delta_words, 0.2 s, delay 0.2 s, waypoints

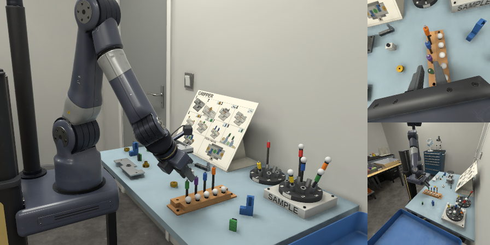R 19 385 882, 47 76 44, 67 1 -74, 24. Base. Camera 480, 0 24 97, 100 -2 0

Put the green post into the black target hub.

R left 2 down 29 tipaway 0 B501500500
